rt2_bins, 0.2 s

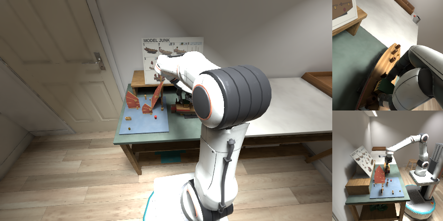R 565 -63 123, -2 -1 -100, -5 -100 2, 12, tips 21 42 176, 22 88 177, 9 64 89, -14 61 80, -31 58 74. Base. Head -8 47. Camera 20 145 648, 67 -10 -73, -14 -99 0

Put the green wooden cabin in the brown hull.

0 128 128 127 128 130 128 255 128 128 128 128 128 128 128 128 128 128 128 128 128 128 128 128 128 128 128 128
